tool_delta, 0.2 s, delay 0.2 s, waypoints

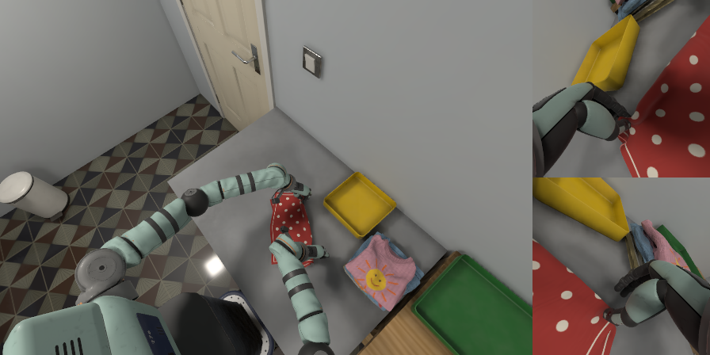R 72 947 184, 3 100 0, 100 -3 2, 29, tips 12 18 104, 18 60 105, 4 61 105. L 42 960 410, 0 100 0, -100 0 5, 0, tips 11 -38 102, 17 -46 105, 3 -45 104. Base. Camera 983, -10 88 47, 99 11 0

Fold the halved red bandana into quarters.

R501489500501500498501t500502500i500499500m500499500 L500500500t504481490i500517492m501507497
